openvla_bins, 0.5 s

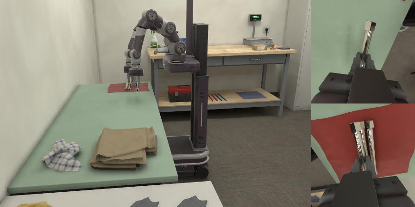R -207 -189 2279, 2 95 32, -100 4 -5, 18. L -133 -130 1974, 3 94 33, 100 -5 7, 18. Base. Camera 759, -2 -95 -32

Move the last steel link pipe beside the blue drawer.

106 128 126 128 128 128 27 128 128 128 128 128 128 25 128 128 128
